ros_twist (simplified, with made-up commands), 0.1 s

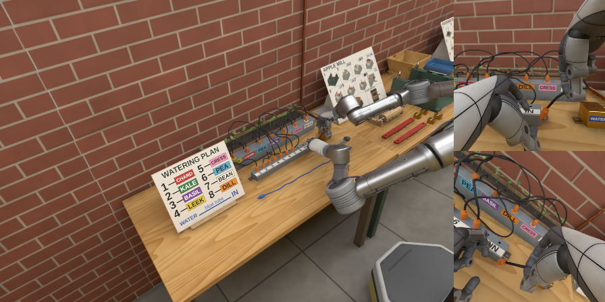R 698 107 109, 0 0 -100, 100 -1 0, 0, tips 18 43 123, 19 58 124, 7 49 68, -11 46 60. L 676 182 65, 47 -49 -73, -88 -37 -32, 18, tips 16 -26 122, 17 -75 124, 7 -47 80, -11 -44 71. Base. Camera -126 1153 1003, 70 -39 -60, -56 -82 -12

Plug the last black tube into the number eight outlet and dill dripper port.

right_twist: {linear: {x: 0.000, y: 0.000, z: 0.000}, angular: {x: 0.00, y: 0.00, z: 0.00}}
right_gripper: {position: 0.000}
right_thumb: {thumb_x: 0.000, thumb_y: 0.000, thumb_z: 0.000}
right_index: {index_x: 0.000, index_y: 0.000, index_z: 0.000}
right_middle: {middle_x: 0.000, middle_y: 0.000, middle_z: 0.000}
right_ring: {ring_x: 0.000, ring_y: 0.000, ring_z: 0.000}
left_twist: {linear: {x: 0.057, y: -0.055, z: -0.032}, angular: {x: 0.00, y: 0.00, z: 0.00}}
left_gripper: {position: 0.018}
left_thumb: {thumb_x: 0.000, thumb_y: 0.000, thumb_z: 0.000}
left_index: {index_x: 0.000, index_y: 0.000, index_z: 0.000}
left_middle: {middle_x: 0.000, middle_y: 0.000, middle_z: 0.000}
left_ring: {ring_x: 0.000, ring_y: 0.000, ring_z: 0.000}
cmd_vel: {linear: {x: 0.000, y: 0.000}, angular: {z: 0.00}}
